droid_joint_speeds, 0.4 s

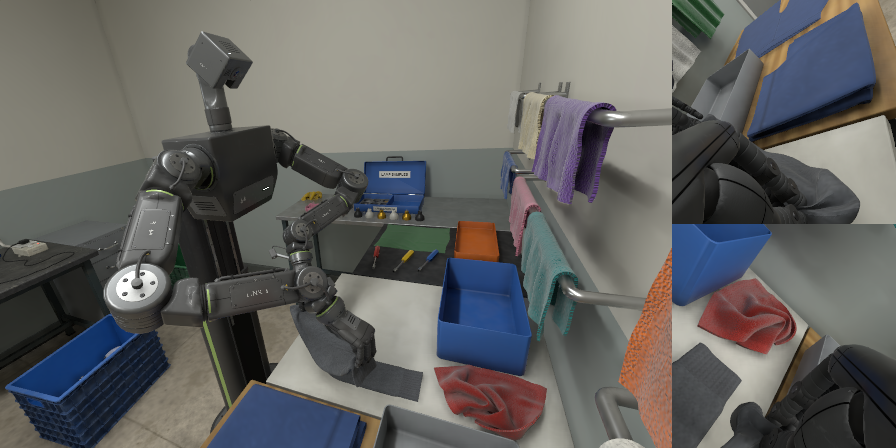R joints 38 55 -64 107 23 -57 61, 515 -238 927, 3 0 -100, 100 0 3, 0, tips 13 31 105, 18 43 106, 4 43 106, -11 38 102, -23 40 92. L joints 61 13 -109 115 19 -60 64, 307 -118 928, 1 -3 -100, -53 85 -3, 0, tips 12 -31 105, 18 -42 105, 3 -41 105, -11 -38 103, -24 -40 92. Torso joints 857. Base. Camera 701 -718 1447, -38 84 -38, 92 38 -9

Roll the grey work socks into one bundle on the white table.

[0.00, 0.00, 0.00, 0.00, 0.00, -0.01, 0.00, 1.00, 0.000, 0.000, 0.000, 0.000, 0.000, 0.000, 0.000, 0.000, 0.000, 0.000, 0.000, 0.000, 0.000, 0.000, 0.000, 0.00, 0.02, 0.00, 0.01, -0.01, 0.00, 0.00, 1.00, 0.000, 0.000, 0.000, 0.000, 0.000, 0.000, 0.000, 0.000, 0.000, 0.000, 0.000, 0.000, 0.000, 0.000, 0.000, 0.000, 0.000, 0.000, 0.000]
